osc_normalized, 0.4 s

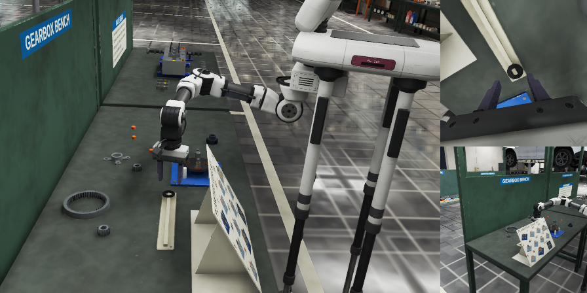R 561 444 80, 0 -1 -100, 100 8 0, 56. Base. Camera 88 1651 786, 23 -89 -41, -96 -28 7

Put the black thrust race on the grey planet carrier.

[0.007, 0.009, -0.086, -0.003, 0.000, 0.010, -0.01, 0.000, 0.000, 0.000]
